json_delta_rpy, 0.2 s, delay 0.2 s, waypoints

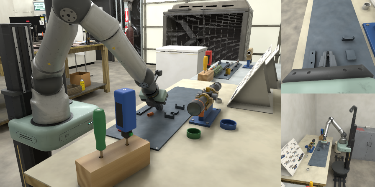R 376 314 17, -3 66 -75, 100 4 0, 8. Base. Camera 791 -551 378, -49 82 -30, 86 51 -2

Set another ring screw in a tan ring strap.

{"arm": {"position": {"x": -0.3, "y": 0.3, "z": 22.0}, "rotation": {"roll": -0.1, "pitch": -0.1, "yaw": 0.0}, "grip": 0.00}, "base": {"forward": 0.0, "left": 0.3, "turn_left": 0.0}}
